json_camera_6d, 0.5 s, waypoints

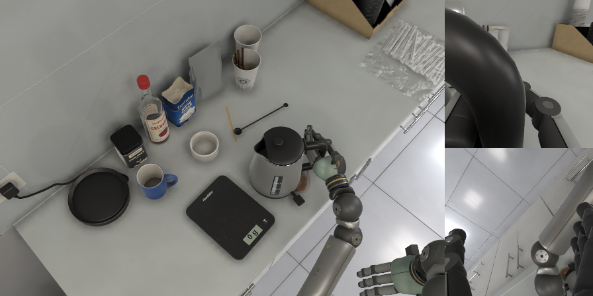R 396 312 930, 0 47 88, -100 -1 1, 126, tips 0 -75 145, 23 74 147, 0 74 147, -23 74 147. L 274 -39 1198, -26 -85 46, 97 -23 13, 0, tips 0 -8 146, 23 -17 154, 0 -19 155, -23 -17 155. Camera 1160, 0 -47 -89
{"right": {"position": [0.396, 0.312, 0.930], "rotation": [-0.008, 0.884, -0.467, -1.000, -0.005, 0.007], "gripper": 0.126, "thumb": [0.000, -0.075, 0.145], "index": [0.023, 0.074, 0.147], "middle": [0.000, 0.074, 0.147], "ring": [-0.023, 0.074, 0.147]}, "left": {"position": [0.274, -0.039, 1.198], "rotation": [0.003, -0.474, -0.880, 0.965, -0.229, 0.127], "gripper": 0.000, "thumb": [0.000, -0.008, 0.146], "index": [0.023, -0.017, 0.154], "middle": [0.000, -0.019, 0.155], "ring": [-0.023, -0.017, 0.155]}}

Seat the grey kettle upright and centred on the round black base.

{"right": {"position": [0.396, 0.311, 0.931], "rotation": [-0.007, 0.885, -0.466, -1.000, -0.004, 0.007], "gripper": 0.126, "thumb": [0.000, -0.075, 0.145], "index": [0.023, 0.074, 0.147], "middle": [0.000, 0.074, 0.147], "ring": [-0.023, 0.074, 0.147]}, "left": {"position": [0.274, -0.039, 1.198], "rotation": [0.003, -0.474, -0.880, 0.965, -0.230, 0.127], "gripper": 0.000, "thumb": [0.000, -0.024, 0.136], "index": [0.023, 0.043, 0.092], "middle": [0.000, 0.041, 0.100], "ring": [-0.023, 0.045, 0.094]}}
